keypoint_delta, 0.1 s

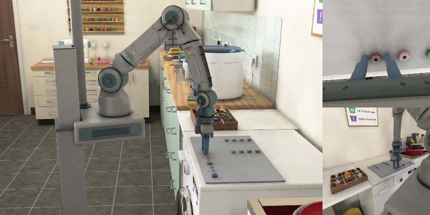R 184 601 1494, 0 100 0, 4 0 -100, 35. Base. Camera 624, 0 27 96, 100 0 0

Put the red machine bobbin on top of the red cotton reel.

R500499500501500465499500535 B500500500
